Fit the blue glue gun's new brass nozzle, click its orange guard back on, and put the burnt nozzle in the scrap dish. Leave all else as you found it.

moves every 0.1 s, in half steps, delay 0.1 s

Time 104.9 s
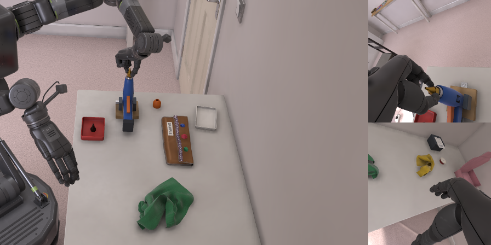C542 R446754479500600500577500436096t515488623i521606624m504606625r487607622l472604602e354733478 L483781627499600500569501427006t517468624i516440625m507455563r490457556l478458551e461720671

L496498498500474498500t500500499i500500499
L496498498500446496500t500501500i500499500e496502510
L496498498500422496500t500502500i500499500
L498498500500398498500t500502500i500498500
L498500500498382500500t500503500i500497500
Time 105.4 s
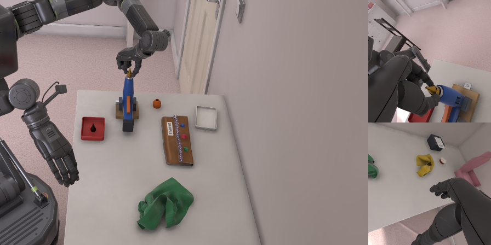C542 R446754478500600500577500436096t515488623i521606624m504606625r487607622l472604602e354733478 L483781627500600500587500452009t517470624i516438625m507455563r490457556l478458551e461721672

L500500502500374500500e468552570
L498498502500374500500
L496496502500374500500i500498500m500501505r500500503l500500502
L496496500500372498500t499501500m500501506r500500504l500501503
L496496498500374498500i500498500m499500506r500501503l501503504
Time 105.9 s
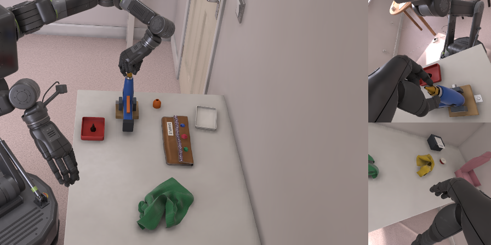C542 R446754479500600500577500436096t515488623i521606624m504606625r487607622l472604602e354733478 L483781627500600500582500557013t517473624i516434625m507456566r490457558l478458552e449735692

L496498500500376500500m500500502r500502506l501502505
L496496498500374500500m500500502l500500503e420580560
L498496500500374500500i499500500m500500502r500500502l500500503
L498496498498376500500r500500502
L496498500500378500500m500500502
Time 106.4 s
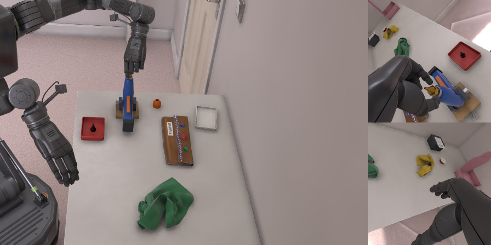C542 R446754479500600500577500436096t515488623i521606624m504606625r487607622l472604602e354732478 L483781627500600501503499600015t516473624i515432625m507456570r490459564l478460558e435749704

L496498498500382500500m500500502l501500501e462518520
L498498498500382500500r500501501
L500498498500384500500m500500502e510494496
L500496498500384500500
L500496498500384498500
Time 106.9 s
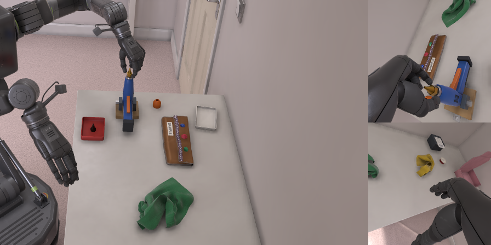C542 R446754479500600500577500436096t515488623i521606624m504606625r487607622l472604602e354733478 L483781627499600500419499559015t516473624i515432625m507456573r490460566l479461559e428753708

L498500498500382498500
L500498498500378500500
L500498498502376500500
L500498500502376502500
L498498500502376502500e578426400
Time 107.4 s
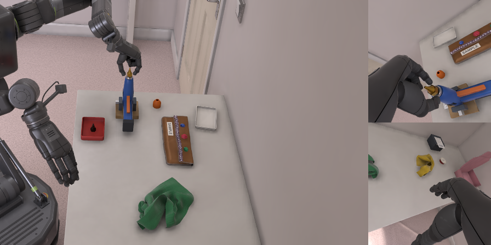C542 R446754479500600500577500436096t515488623i521606624m504606625r487607622l472604602e354733478 L483781627500600499406500466015t516473624i515432625m507456574r490460566l479461559e445739697

L498498500502378502500e558418408
L498496500502374500500e542408412
L498494502502390500500e526430430
L498494500502432500500
hold
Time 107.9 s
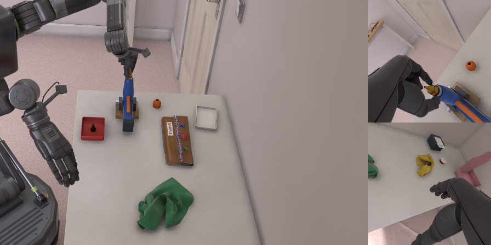C542 R446754478500600500577500436096t515488623i521606624m504606625r487607622l472604602e354733478 L483781627500600500483500401015t516474624i515432625m507456574r490460566l479461559e459719674

hold
hold
hold
hold
hold
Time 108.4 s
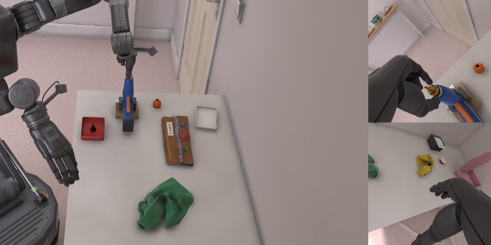C542 R446754478500600500577500436096t515488623i521606624m504606625r487607622l472604602e354733478 L483781627500600500489500401015t516474624i515432625m507456574r490460566l479461559e459719674

L498500498
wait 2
L496496500
hold
Li500501500
Lt499497500i500504500
L498496502500502500500i500505500
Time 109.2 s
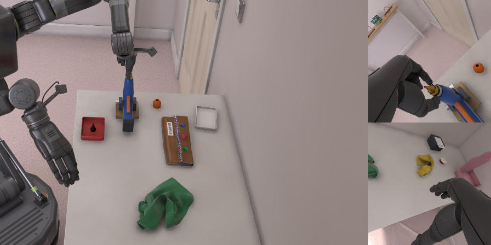C542 R446754478500600500577500436096t515488623i521606624m504606625r487607622l472604602e354733478 L483781627500600500489500401014t516474624i515432625m507456574r490460566l479461559e459719674

Li500505500
L496498500500504500500t500497500i501505500
L496498498500512500500t500497501i501505500
L496498498500526500500i500500499
L498496500498550500500t500496500i500500499
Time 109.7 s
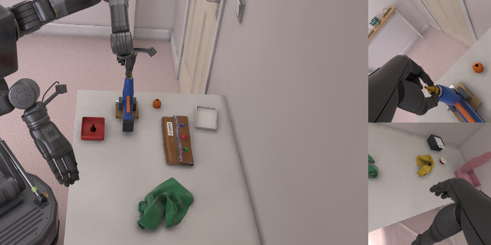C542 R446754479500600500577500436096t515488623i521606624m504606625r487607622l472604602e354733478 L483781627499600501485500401007t515469624i516438626m507456574r490460566l479461559e459719674

L498498500498574498500t500495500
L498498500498596500500t500498500i500499500
L496498498500612500500t500495498i501505499r500500499
L496498500500622500500t500490496i501511497m500500497r500500497l500500498
L496498500500626498500t500486495i502516495
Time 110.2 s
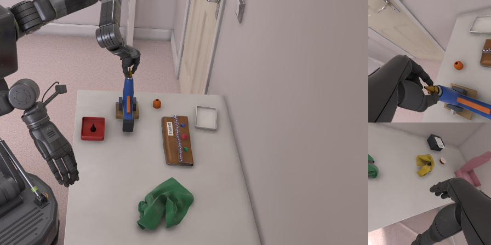C542 R446754478500600500577500436096t515488623i521606624m504606625r487607622l472604602e354733478 L483781627499600500430499428006t516467625i515436625m507456574r490460566l479461559e453727686

L498498500500624498500t501487496m500500497r500500497l501500497e410608588
L498498500500622498500i502514496m500500497r500500497e404586574
L496496500500618498500m500500497r500500497l501499498e406552564
L498498500500614498500i502513496m500500497r500500497l500499498e422524548
L498496500500612498500m500500497l500500498
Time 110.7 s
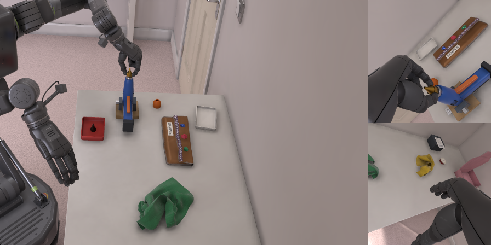C542 R446754479500600500577500436096t515488623i521606624m504606625r487607622l472604602e354733478 L483781627499600500402499521005t515466624i515438625m507456569r490460561l479460556e433748705

L498498500500610500500m500500497r500499497l500500498
L498498498498610500500
L500498498498612500500m500500497r500499498l500499498
L500498498498614500500
L498498498500620500500
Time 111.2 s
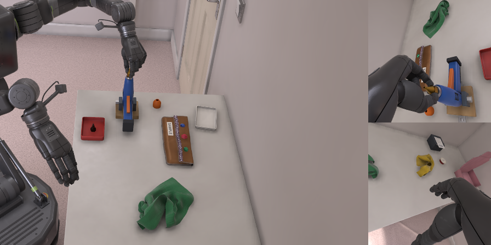C542 R446754479500600500577500436096t515488623i521606624m504606625r487607622l472604602e354733478 L483781627499600500456500590005t515466624i515438625m507455565r490459558l478460552e428748709

L498498498500624500500m500499499r500499499l500499499
L498498496500628500500
L498498496500628500500
L496498496500628500500r499498499
Re502500500 L496498498502626500500e574458420
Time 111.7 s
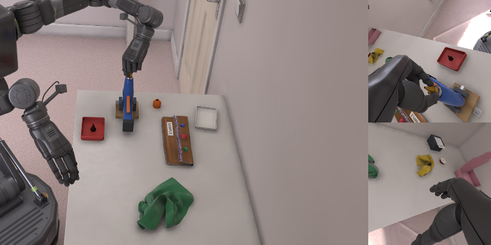C542 R446754479500600500577500436096t515488623i521606624m504606625r487607622l472604602e354733478 L483781627500600500552500585005t516467624i515438625m507454563r490458556l478458551e444740698

L496496498502628500500
L496496498502628498500e556462420
L496498498502628500500
L496498498502628500500e534454432
L496498498502628500500e524438438
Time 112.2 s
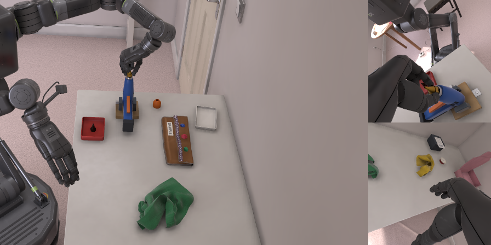C542 R446754478500600500577500436096t515488623i521606624m504606625r487607622l472604602e354733478 L483781627500600499600500499005t517467624i515439625m507454563r489457556l478458551e458731680

L496496498502622498500e510428452
L496496500504586498500t498486495
L496496500
L496496500502512500500
hold
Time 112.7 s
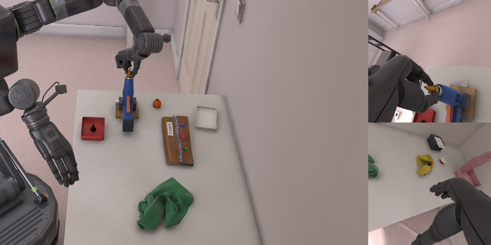C542 R446754478500600500577500436096t515488623i521606624m504606625r487607622l472604602e354733477 L483781627500600500569500428005t517466624i515438625m507454563r489457556l478458551e461721671

hold
hold
L496496500502488498500t499493498i501507498
L496496500502472498500t500499500i500501500
L496496500502446498500t500501500i500499500e496500508
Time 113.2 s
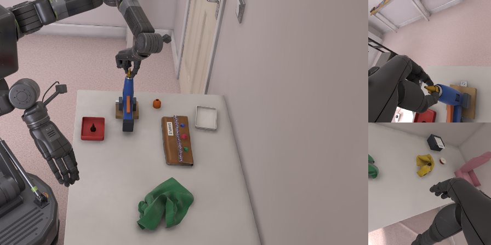C542 R446754478500600500577500436096t515488623i521606624m504606625r487607622l472604602e354733477 L483781627499600499570500429005t517466624i515438625m507454563r489457556l478458551e461721671

L496498500502422498500t500501500i500498500
L498498502502398500500t500502500i500498500
L498498502500382500500t500502500i500497500
L498498502500376500500t500504500i500497500e468550570
L496496502500374500500i500498500
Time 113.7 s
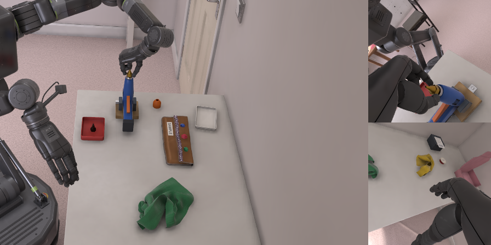C542 R446754478500600500577500436096t515488623i521606624m504606625r487607622l472604602e354733478 L483781626500600500600500498011t516470625i515434625m507454563r489457556l478458551e457727680

L496498502500376500500t500503500m500501502r500501501l500501501
L496496500500374500500m500501505r500501502
L496496500500372500500t499501500m499500506r500502506l501502505
L496496500500372500500t499501500m499500506r500501504l501501503
L496498500500376500500m500500503r500501507l501501505e420578560
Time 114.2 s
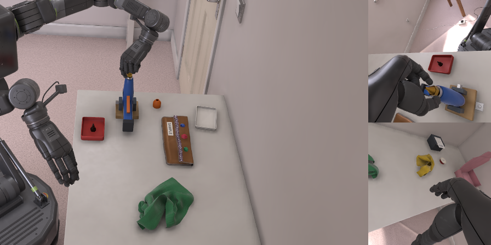C542 R446754478500600500577500436096t515488623i521606624m504606625r487607622l472604602e354733478 L483781627500600500561500580014t516473625i515433625m507455567r490458559l478460553e446738696

L496498500500376500500m500500502l501501504
L496498498500376500500m500500502r500501503l501501504
L496498498500378500500r500500502
L498496498500380500500m500500502e462524518
L498496498500384500500m500500502
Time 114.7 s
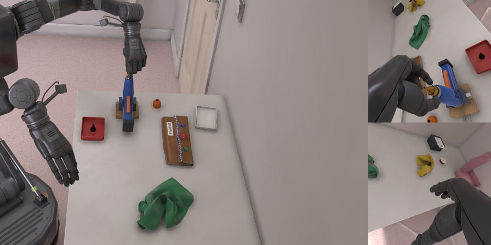C542 R446754479500600500577500436096t515488623i521606624m504606625r487607622l472604602e354732478 L483781627500600501455499589015t515474625i515433625m506456572r490460566l479461559e427753708

L500498500500384500500
L500498498500384500500m500501501e536470484
L500498498500382498500
L500496498500382498500
L500498498502378500500
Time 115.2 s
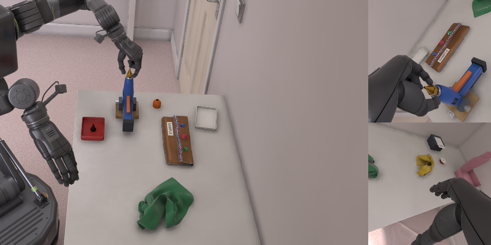C542 R446754479500600500577500436096t515488623i521606624m504606625r487607622l472604602e354733478 L483781627499600500403499525015t515474625i515433625m506457574r490460566l479461560e432749706

L500498500502376502500
L500498500502374502500e592422404
L498498500502376500500e578428402
L498498500502376500500e560416404
L498496500502376502500e542414414
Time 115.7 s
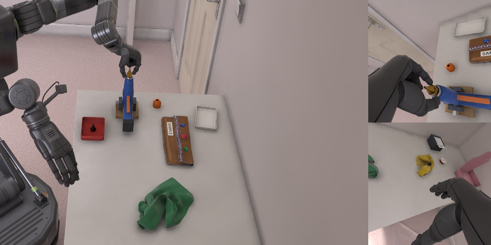C542 R446754478500600500577500436096t515488623i521606624m504606625r487607622l472604602e354733478 L483781627500600499427499432014t515474625i515433625m506457574r490460566l479461560e453732688

L498494502502388500500e528432428
L496494500502432500500
hold
hold
L498496500
